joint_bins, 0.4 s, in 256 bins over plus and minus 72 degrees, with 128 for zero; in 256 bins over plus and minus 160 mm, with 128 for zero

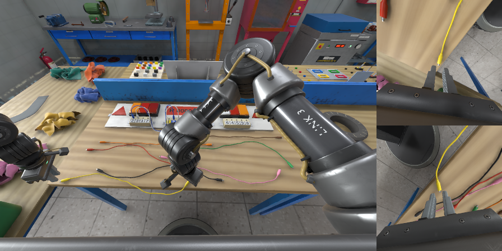R joints 102 -14 -119 120 -63 -6 -102, 334 -4 58, 8 -7 -99, 62 79 0, 17. L joints 94 80 -111 114 -81 -12 -128, 345 553 58, -5 15 -99, -96 -30 0, 17. Torso joints 747. Base. Head 0 49. Camera 129 -1 620, 66 0 -75, -1 -100 0

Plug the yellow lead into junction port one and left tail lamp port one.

125 127 127 126 127 127 128 40 126 126 127 127 131 127 129 40 128 128 128 128 128 128
